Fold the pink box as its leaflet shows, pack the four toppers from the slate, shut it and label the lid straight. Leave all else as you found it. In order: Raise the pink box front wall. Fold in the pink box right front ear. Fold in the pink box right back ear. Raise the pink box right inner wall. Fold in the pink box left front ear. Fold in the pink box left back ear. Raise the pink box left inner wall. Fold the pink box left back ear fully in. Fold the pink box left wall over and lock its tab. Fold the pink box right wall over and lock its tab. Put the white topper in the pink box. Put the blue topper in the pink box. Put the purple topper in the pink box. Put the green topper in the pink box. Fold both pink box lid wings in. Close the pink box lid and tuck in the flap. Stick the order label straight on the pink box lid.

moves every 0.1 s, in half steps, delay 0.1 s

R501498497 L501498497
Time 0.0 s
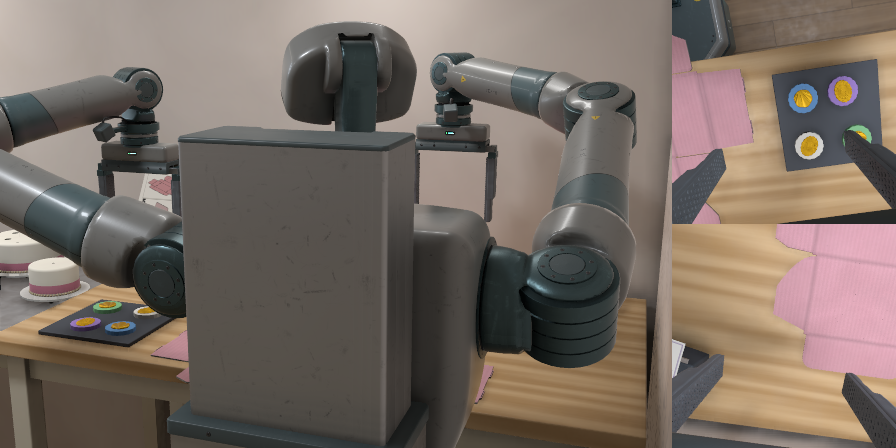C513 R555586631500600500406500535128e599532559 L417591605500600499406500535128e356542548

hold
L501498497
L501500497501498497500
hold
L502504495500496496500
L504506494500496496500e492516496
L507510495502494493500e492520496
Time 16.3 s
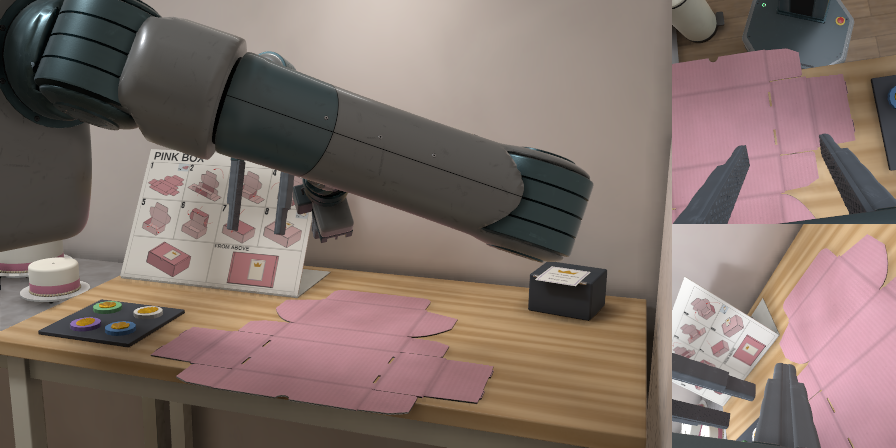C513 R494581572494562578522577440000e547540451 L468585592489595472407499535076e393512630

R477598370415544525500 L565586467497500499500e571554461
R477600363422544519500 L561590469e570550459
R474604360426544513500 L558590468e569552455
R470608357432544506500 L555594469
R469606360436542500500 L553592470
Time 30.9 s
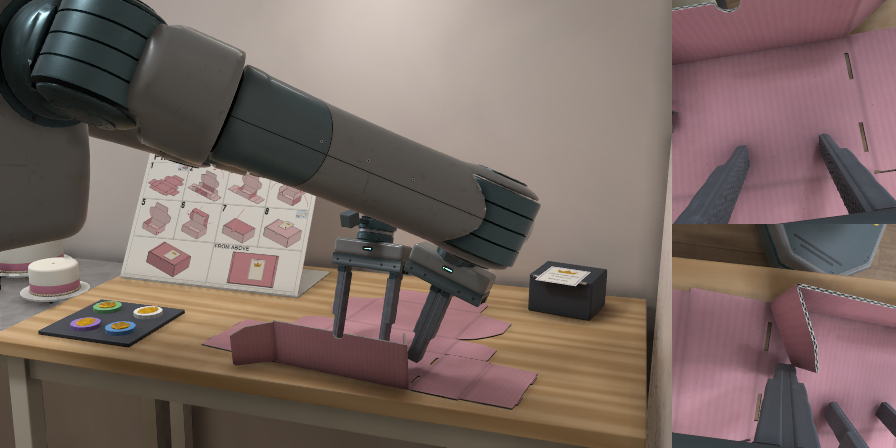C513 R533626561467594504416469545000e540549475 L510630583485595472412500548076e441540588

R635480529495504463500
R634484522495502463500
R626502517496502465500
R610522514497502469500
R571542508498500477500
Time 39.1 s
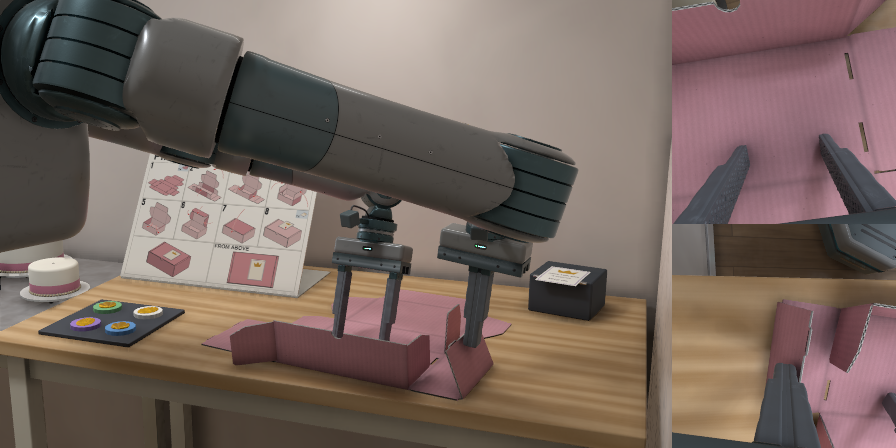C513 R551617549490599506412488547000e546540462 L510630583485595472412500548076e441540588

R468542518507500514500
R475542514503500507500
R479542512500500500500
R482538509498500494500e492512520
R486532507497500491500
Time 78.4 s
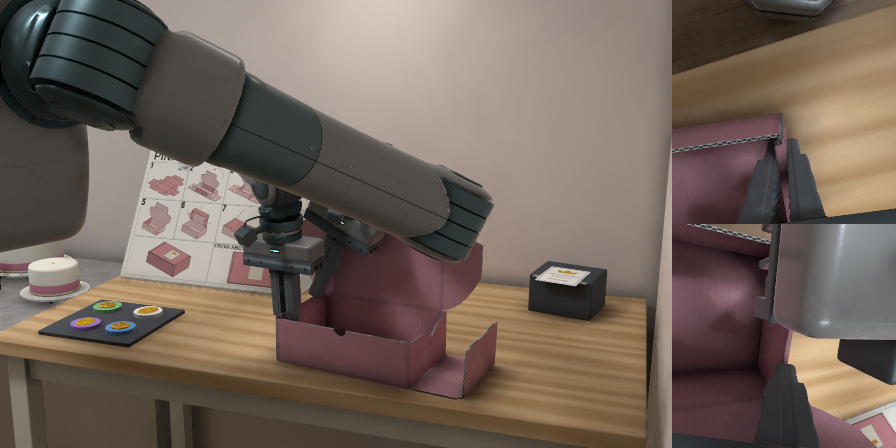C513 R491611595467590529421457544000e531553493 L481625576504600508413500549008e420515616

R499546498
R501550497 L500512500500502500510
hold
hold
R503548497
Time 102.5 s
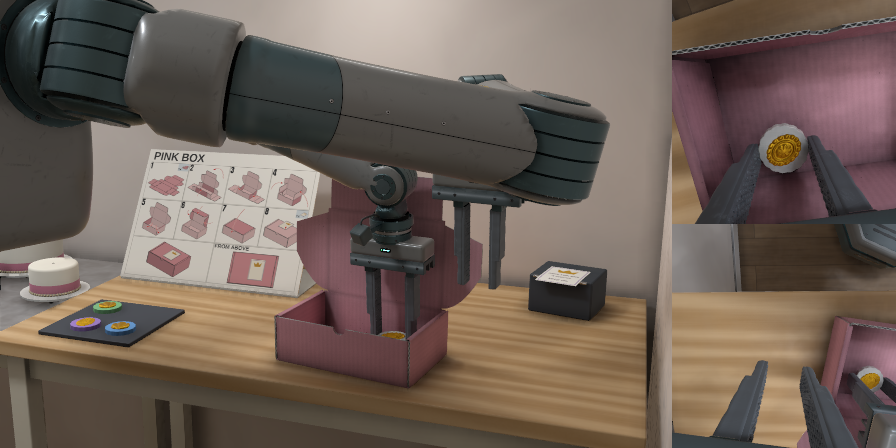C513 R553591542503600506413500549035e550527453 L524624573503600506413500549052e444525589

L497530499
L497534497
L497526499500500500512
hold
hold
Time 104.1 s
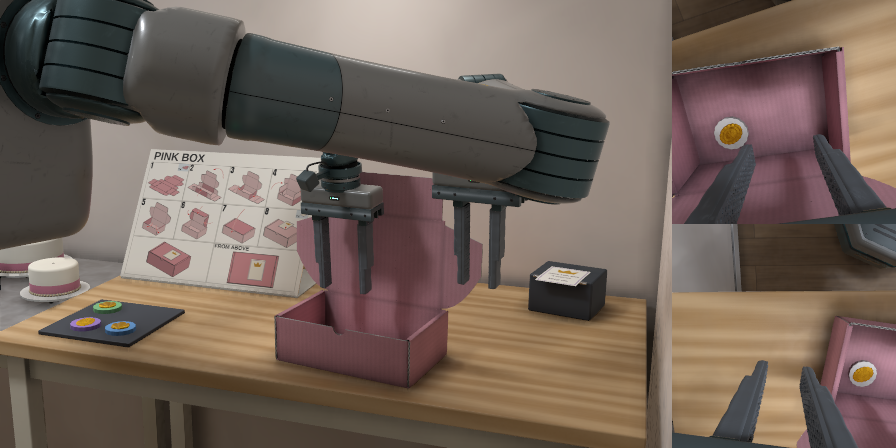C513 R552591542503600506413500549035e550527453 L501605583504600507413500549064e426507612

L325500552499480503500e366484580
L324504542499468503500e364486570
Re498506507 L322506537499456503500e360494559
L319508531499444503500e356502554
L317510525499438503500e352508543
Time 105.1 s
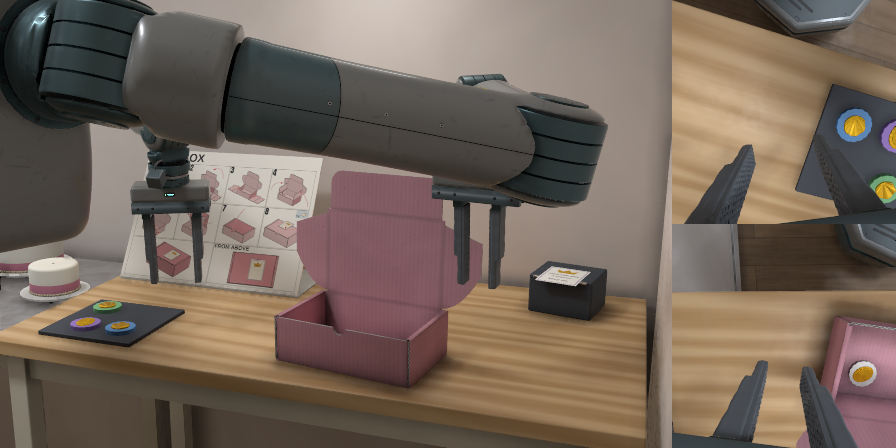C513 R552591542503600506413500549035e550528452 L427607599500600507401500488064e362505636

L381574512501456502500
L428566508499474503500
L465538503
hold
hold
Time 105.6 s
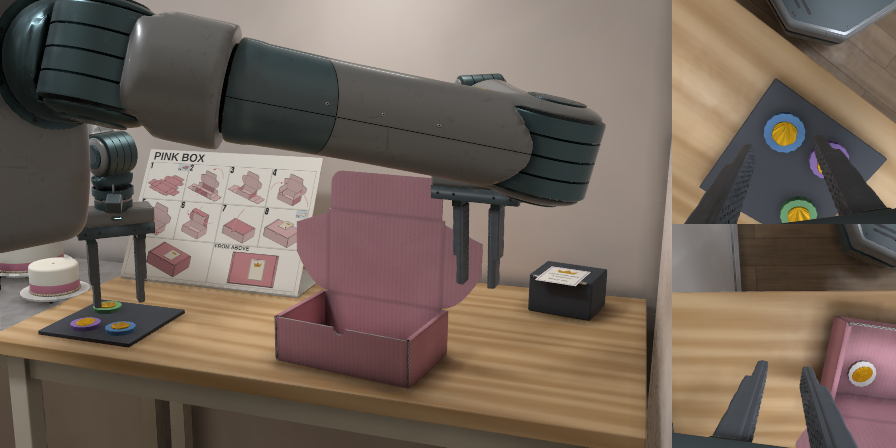C513 R552591542503600506413500549035e550528453 L404618601497600506408500460064e340513635

hold
hold
hold
L501498497
L503498497
hold
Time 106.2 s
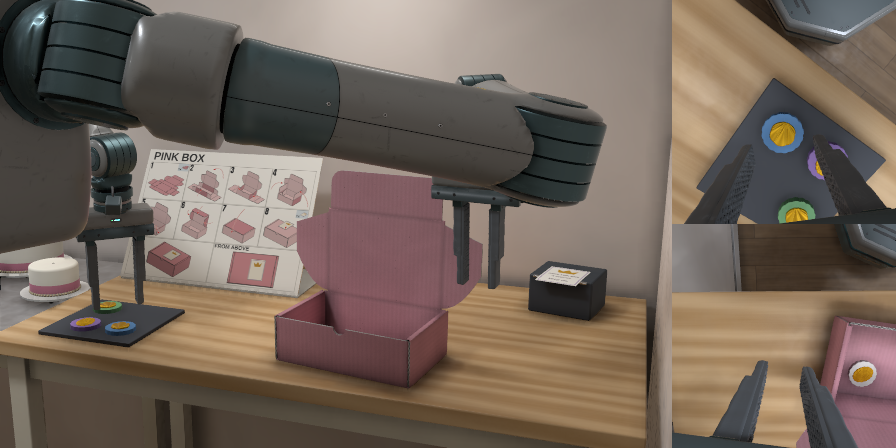C513 R552591542503600506413500549035e550528453 L404618601497600506409500460064e340513635

hold
hold
hold
L497522499502498499497e501526497
L497544499e500546496
L497558499
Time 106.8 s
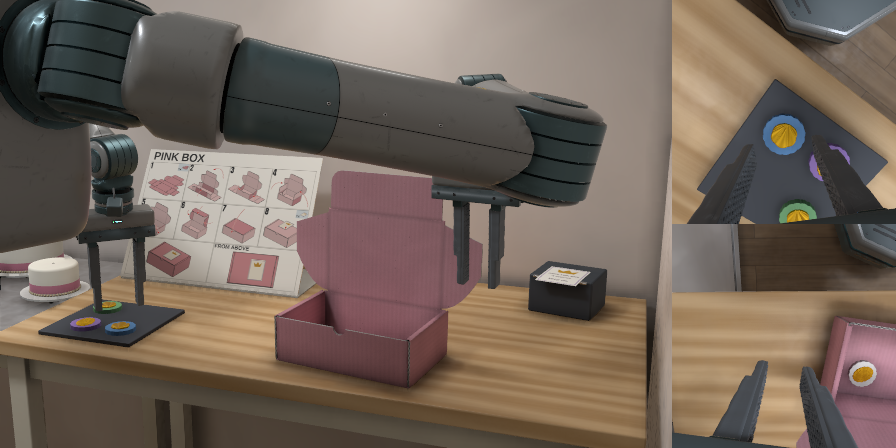C513 R552591542503600506413500549035e550528453 L404620601497600506409500459061e340514635

L500554500
L499538498
L499524498500500500497
L499510498500500500496
L499504498
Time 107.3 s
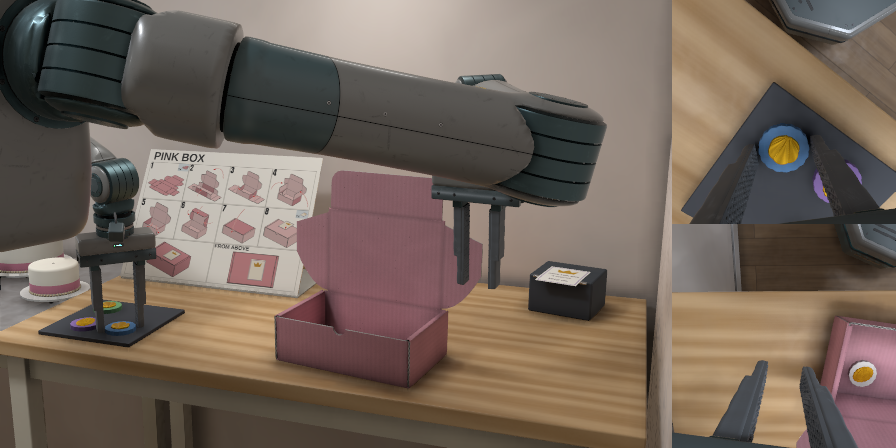C513 R552591542503600506413500549035e550528453 L404629601497600506409500459057e341522634

L497500499500500500497
hold
L497498499500500500497
L499498498
hold
L499488498
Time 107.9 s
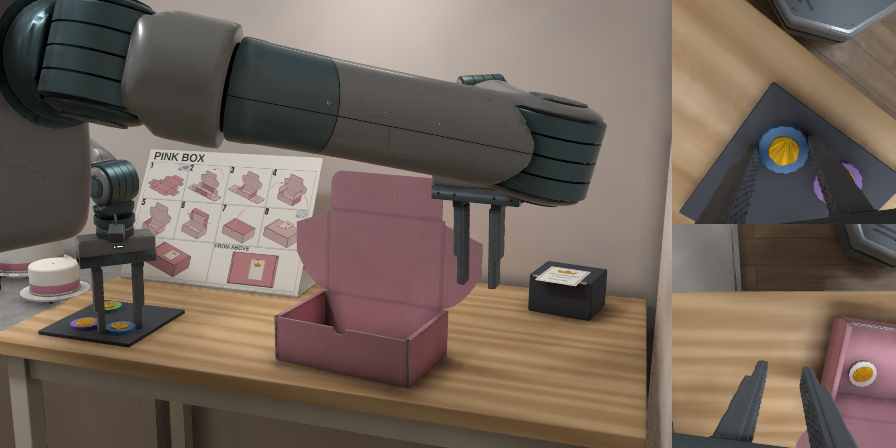C513 R552591542503600506413500549035e550528453 L404629601497600506409500459052e341522634

L502440499500502500500
L510390498500504500500e489438506
L545368494500518500500e526422512
L584380486500532500500
L627420480500548500500
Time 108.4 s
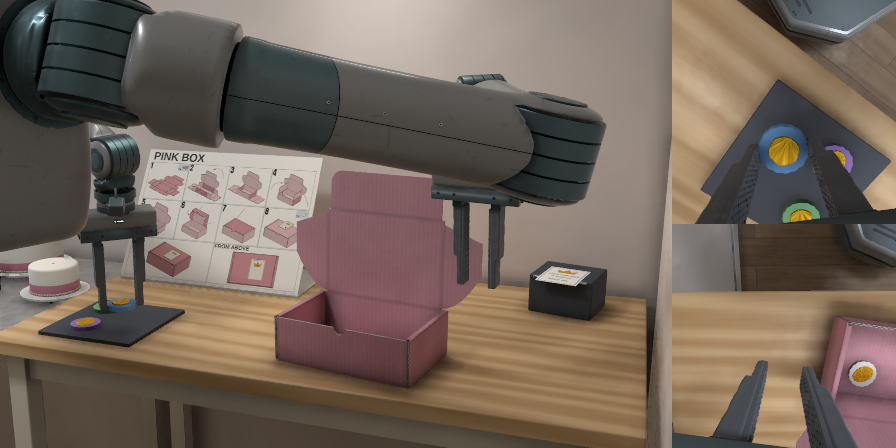C513 R552591542503600506413500549035e550528453 L406615601498600506408500462052e340514635

L656456478500558500500
L670482475500562500500e675480494
L674492474500564500500
L674494474502564499500
L672494474502564499500
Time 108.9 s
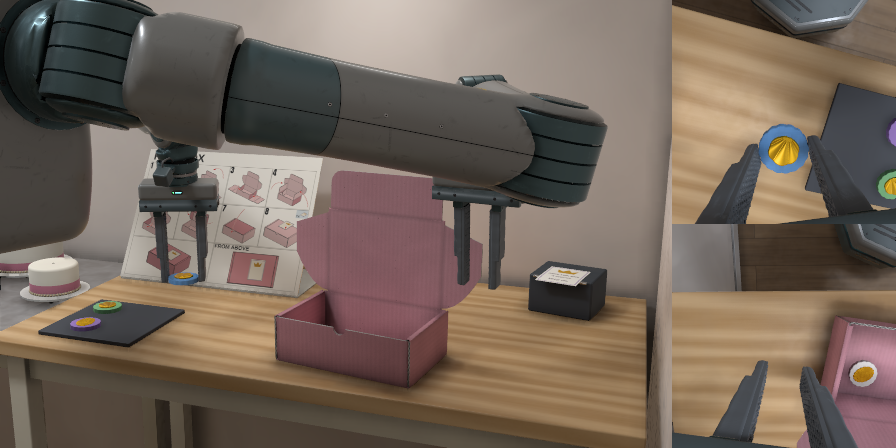C513 R553591542503600506413500549035e550528453 L438605597500600507400500501052e372507636

L671496472499560498500e650498455
L672496470499554498500
R497498499 L672498468499542498500
L670504462501528497500
L663520461501516497500
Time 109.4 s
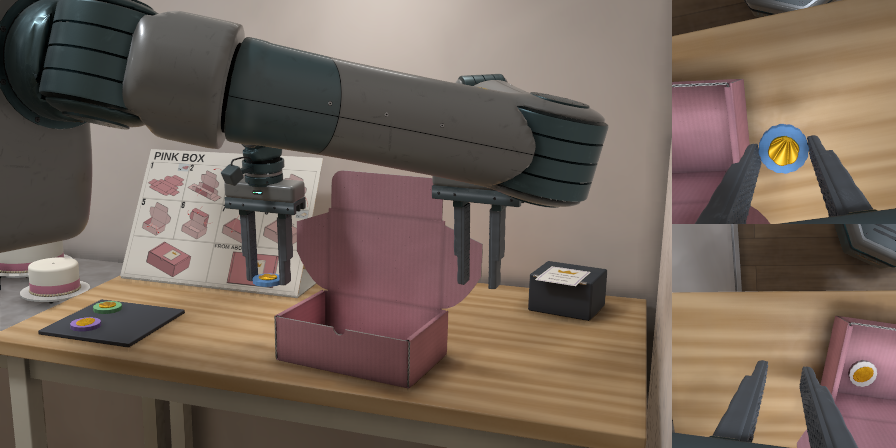C513 R553591542503600506413500549035e550528453 L475605591502600506409499542052e404507626

L649542459e621550412
L607588471e596572419
L562620483e562590436
L522602496e527574464
L503560501
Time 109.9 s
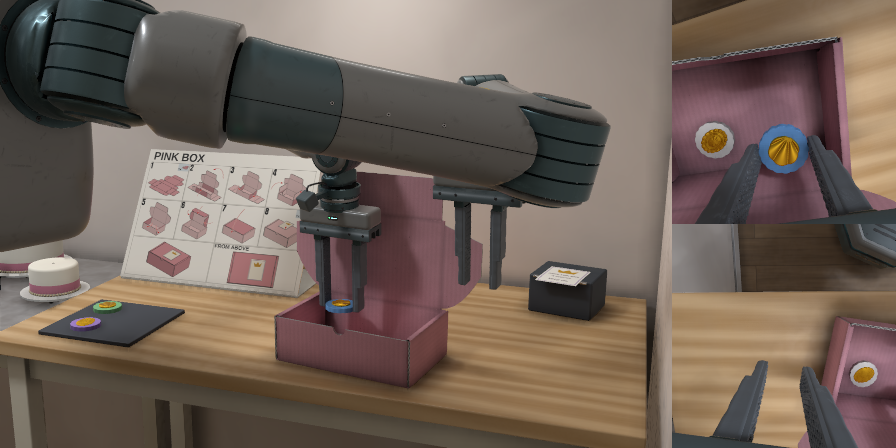C513 R553591542503600506413500549035e550527452 L504617584502600506413499549052e428518609

hold
hold
hold
hold
hold
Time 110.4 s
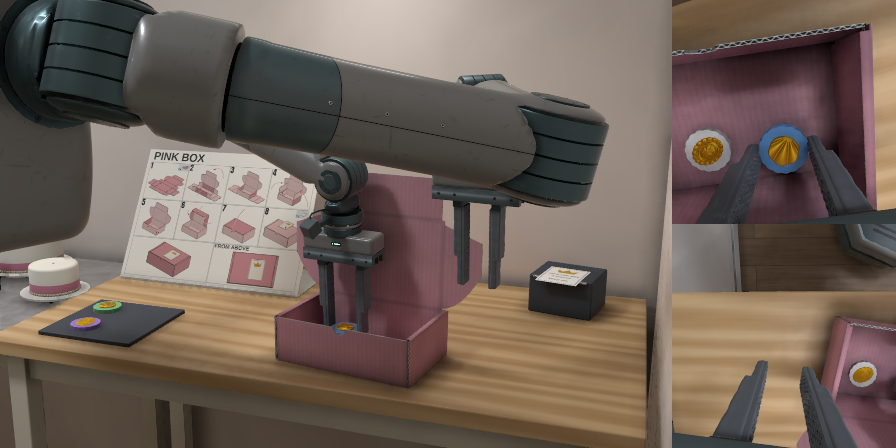C513 R552591542503600506413500549035e550527452 L505625584503600506413500549052e429523607

L496498501
L495498504
hold
hold
hold
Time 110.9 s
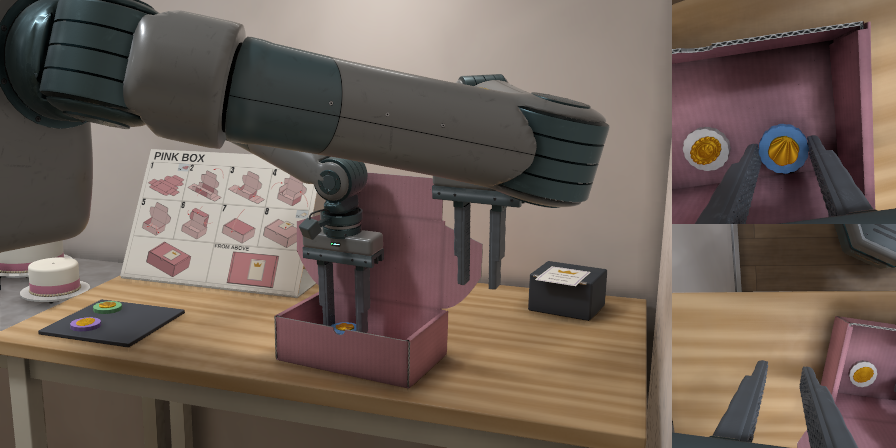C513 R553591542503600506413500549035e550528452 L504625584503600506413500549052e428523608

L497514499
L497528497
L497534497
L497526497500500500512
hold
L497504499
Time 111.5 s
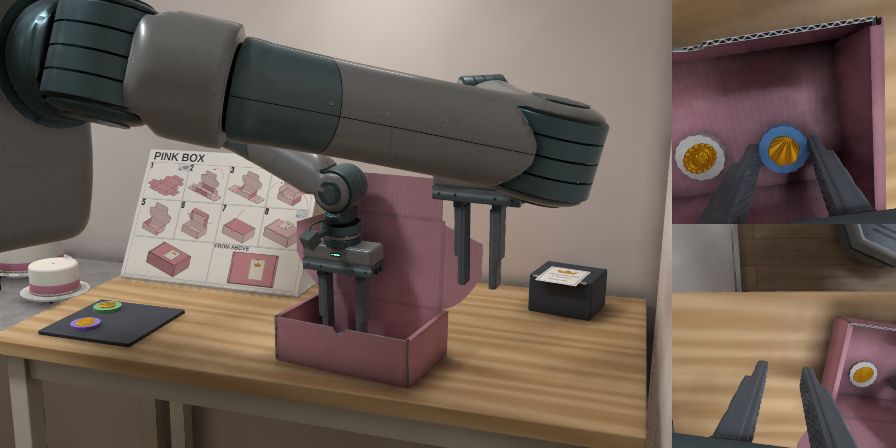C513 R553591542503600506413500549035e550528452 L504630584503600506413500548062e429527606

hold
L497490499
L496442500
L490388502e486428526
L461360510e464404547
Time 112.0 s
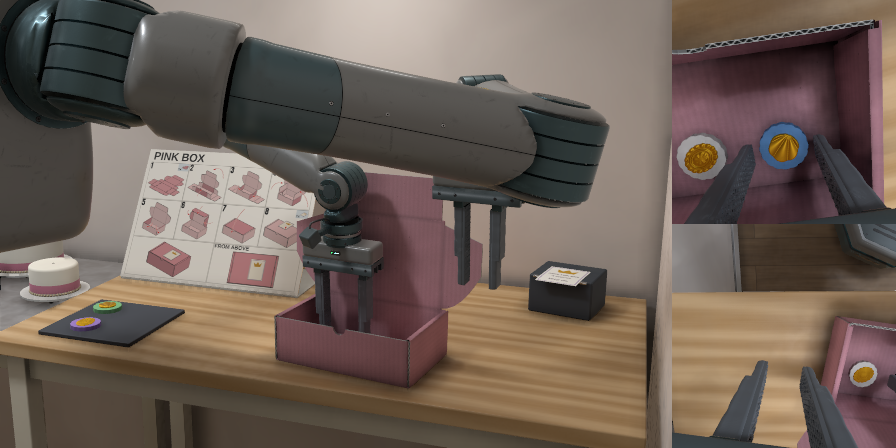C513 R553591542503600506413500549035e550528452 L504626584503600506412500548064e429526607

L424370520e440406561
L383410531500498500500e408430575
Re500502504 L355450539500496500500e384454579
L336482540498490501500e369478579
L329494538498482501500e365484572
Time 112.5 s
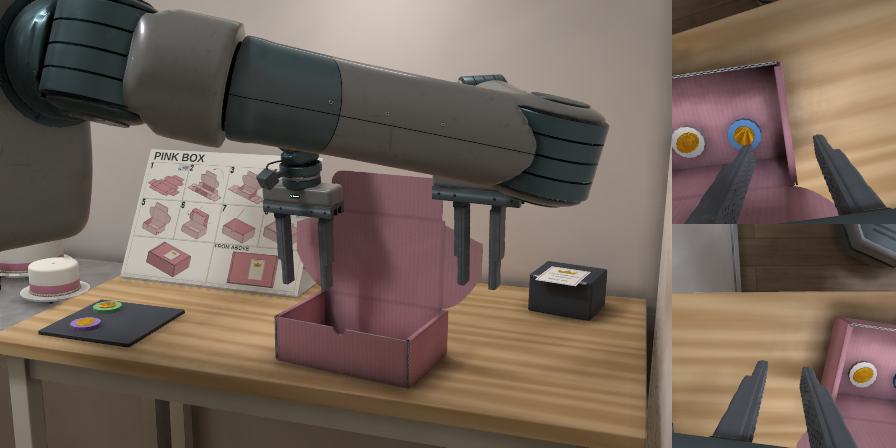C513 R552591542503600506413500549035e550527452 L485605589504600507412500547064e414508620

L325502535499474503500
L324504532499466503500
L323508528499462503500
L324508527498460501500e347504536
L324508527499460503500
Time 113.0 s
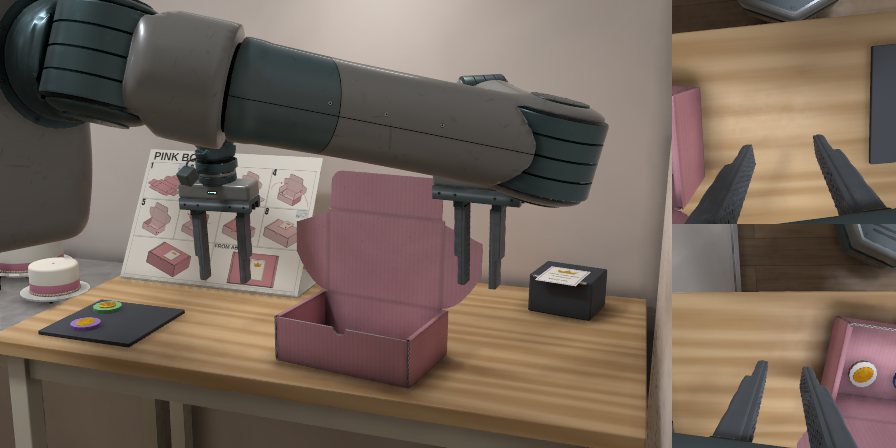C513 R553591542503600506413500549035e550528452 L449605596503600507404501528064e383506633

L326506526499458503500
L326508526499458503500
L326508526500458500500e321508490
L328510526500460500500
L332514524501460502500
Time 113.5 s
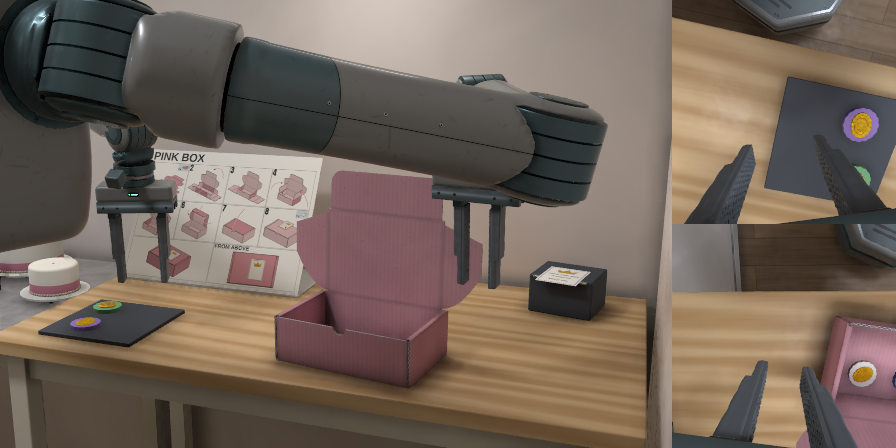C513 R552591542503600506413500549035e550528452 L412607602501600507400501497064e346508636

L356546520499466503500
L387572517501472502500
L431564509
L467536504501492502500
hold
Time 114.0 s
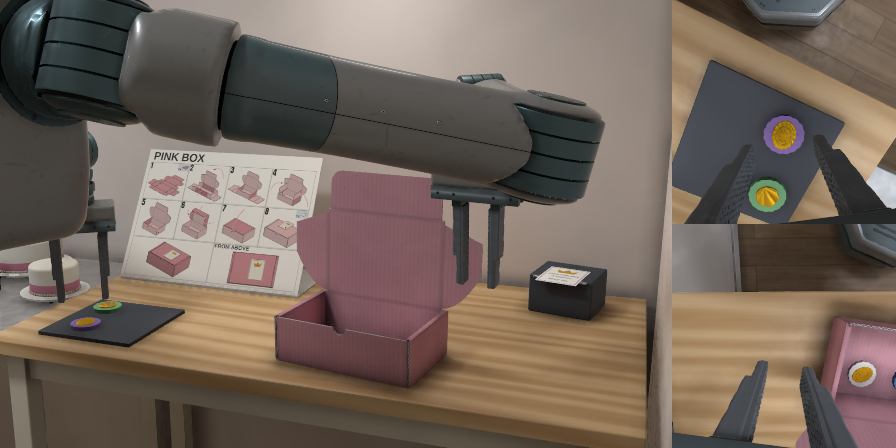C513 R552591542503600506413500549035e550527453 L387617606499600507403500477064e316513628

hold
hold
hold
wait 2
L503498497
hold
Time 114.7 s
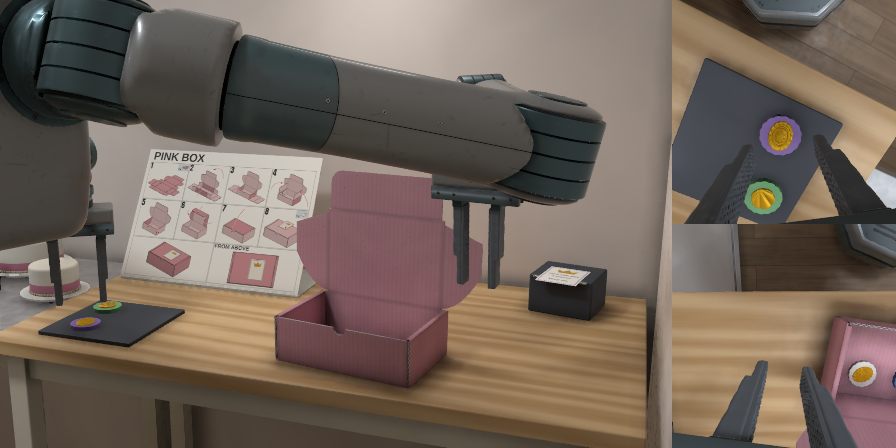C513 R552591542503600506413500549035e550527453 L386618606498600507403500476064e316513628

hold
hold
hold
L500520500500500500497
L503542503e522514509
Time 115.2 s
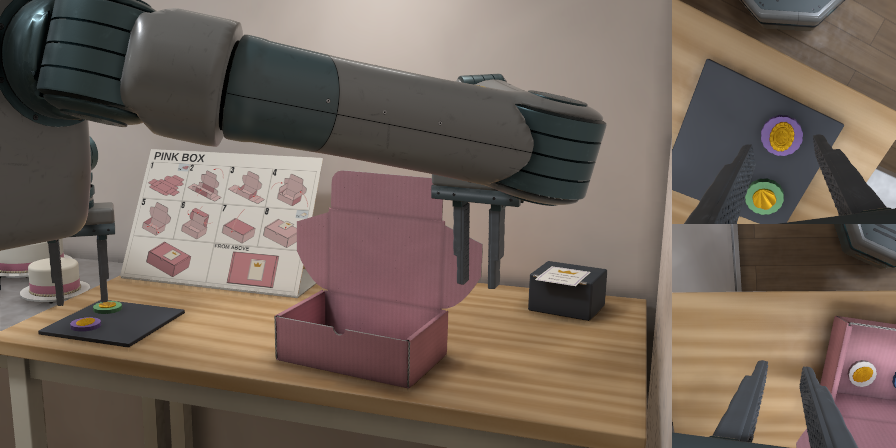C513 R552591542503600506413500549035e550527453 L387618606498600507403500476061e316514628

L503556503
L503552501
L499538498e504528500
L499524498501502497497e500526496
L497510499501502497496e492518495
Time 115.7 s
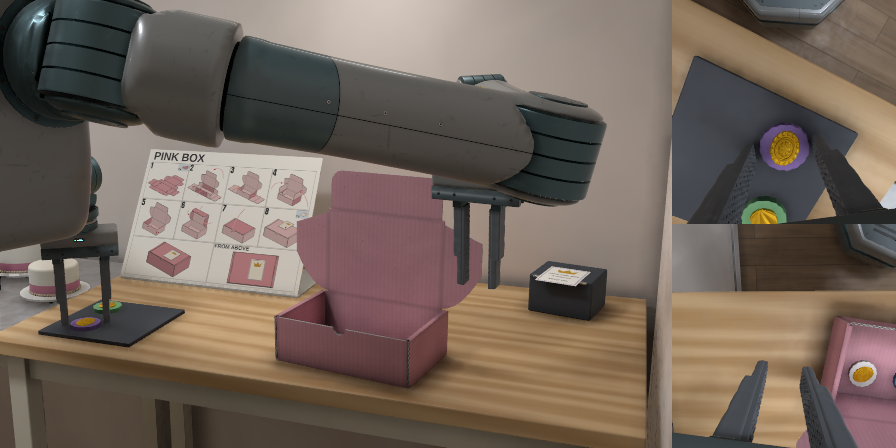C513 R552591542503600506413500549035e550528453 L387628606498600506403500476058e320518629

hold
L499500498500500500497
hold
L499498498500500500497
L499498498
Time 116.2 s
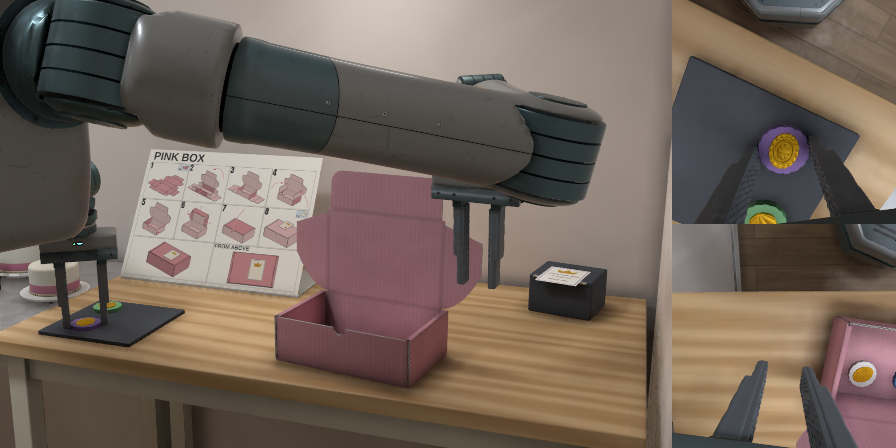C513 R552591542503600506413500549035e550528453 L387629607499600507403500477053e319520629

hold
L499490498
L501444497
L509394497500502500500
L537368486500510500500e512448508
L572378475500518500500e563450526
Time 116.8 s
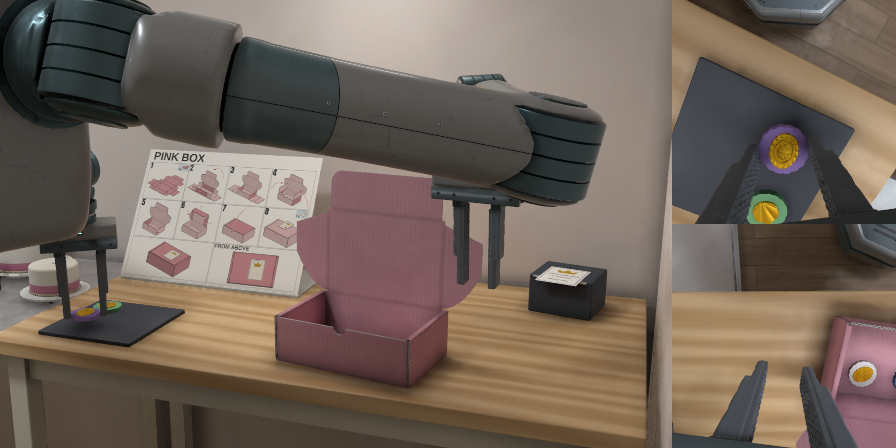C513 R552591542503600506413500549035e550528453 L388622607499600507403501477052e317517628

L613418464501530502500e629466544
L640454456501536502500e671484545
L655482453501540502500e693496537
L658492449500540500500e696498521
L659494447500540500500e689496508
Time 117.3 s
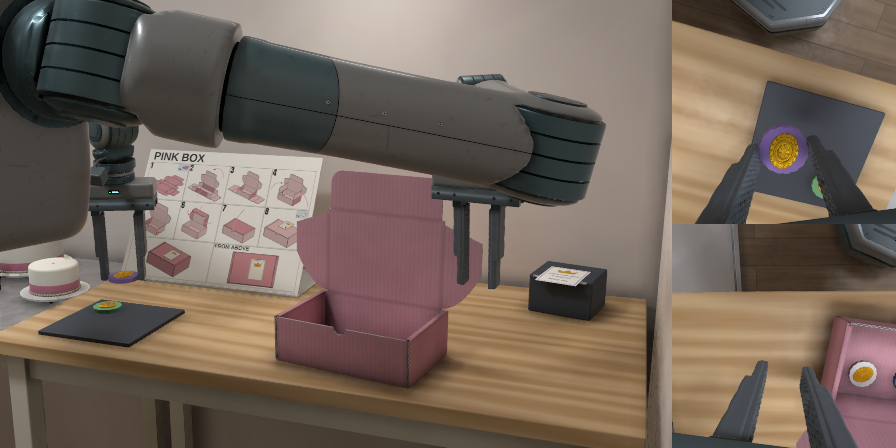C513 R552591542503600506413500549035e550528453 L410605600500600507400500497052e341511635

L658496448499542498500e684496491
L660494449499542498500
L660494449499542498500
L658496449499540498500
L658496448501536497500e652506450
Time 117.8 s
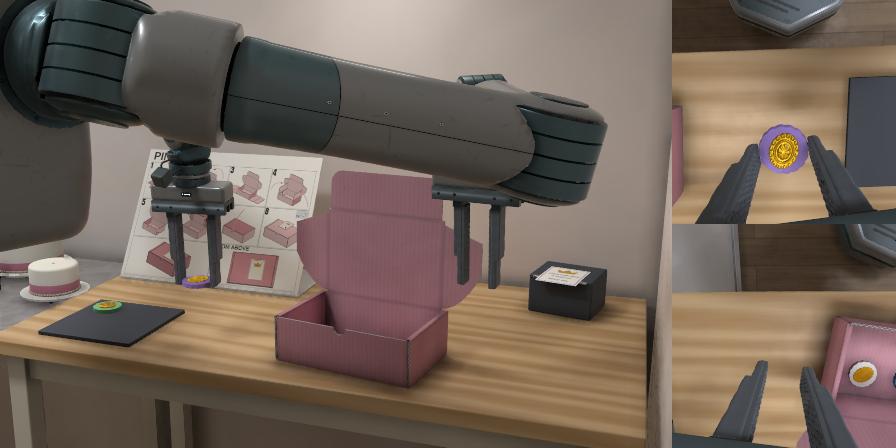C513 R552591542503600506413500549035e550527453 L445605590501600507404499528052e380510634

L656496444501530497500e649504440
L654496438501524497500e643508432
L651498435499516498500e638510423
L649500431
L647502430
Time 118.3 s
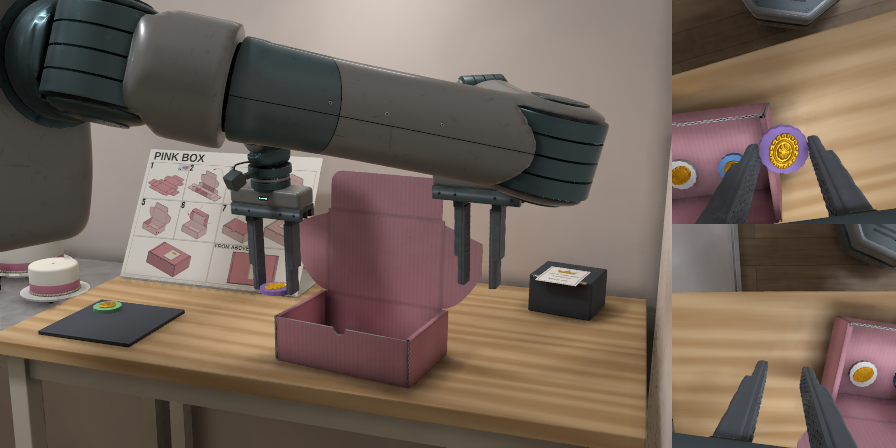C513 R553591542503600506413500549035e550527452 L479604578503600506412499548052e412511622

L647504430
L641520432e614532389
L631544438
L592586455
L551616477
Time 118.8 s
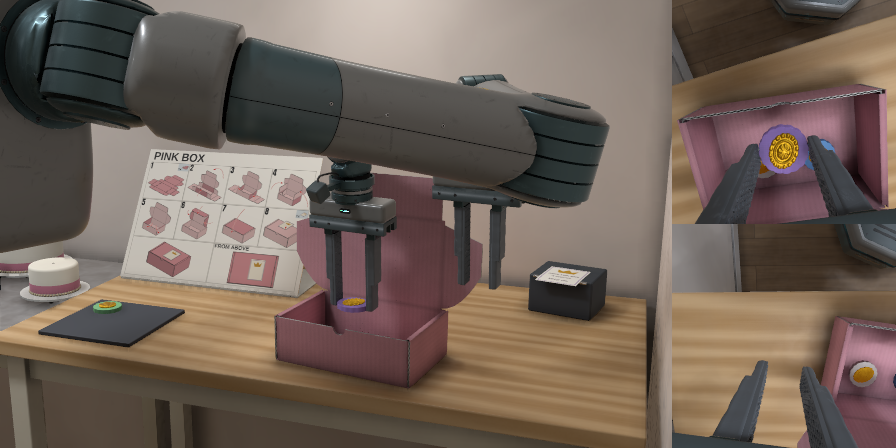C513 R553591542503600506413500549035e550528453 L510608563502600505413499549052e437516600

L517598494
L503556501
L498518505
hold
hold
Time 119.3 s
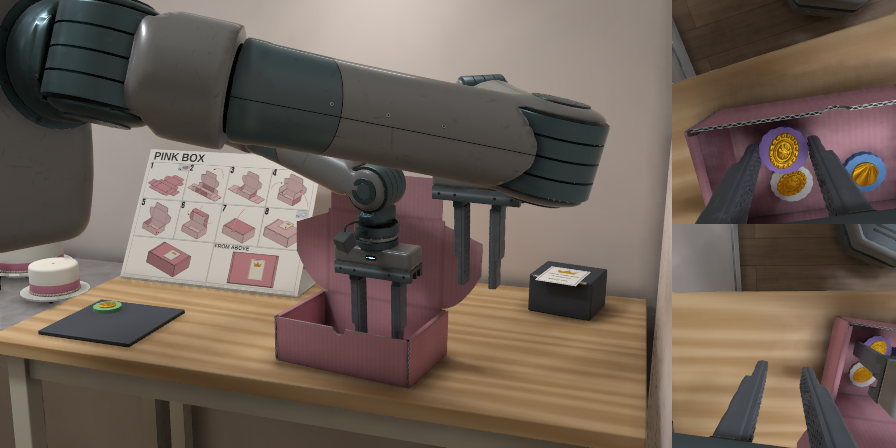C513 R552591542503600506413500549035e550528453 L517624560503600506413500549052e442528591

hold
hold
hold
L494498502
hold
hold
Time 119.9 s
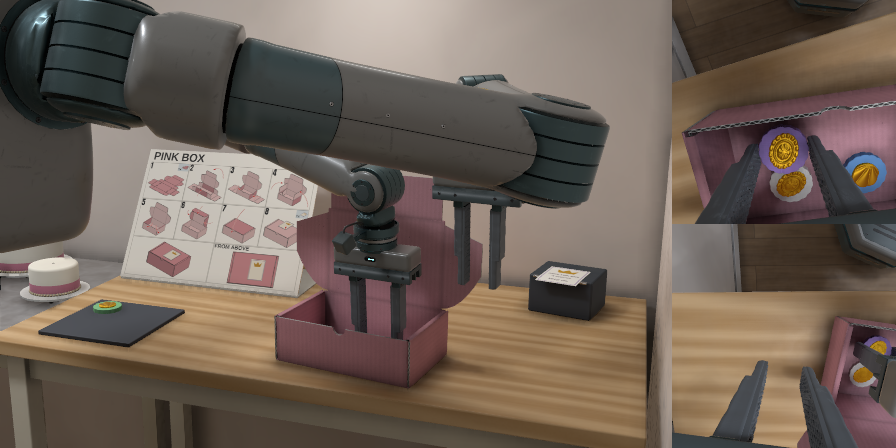C513 R553591542503600506413500549035e550528453 L517624560503600506413500549052e442528591

hold
L496514501
L496530500
L496536500e503520486
L497526499500502500512e505514485
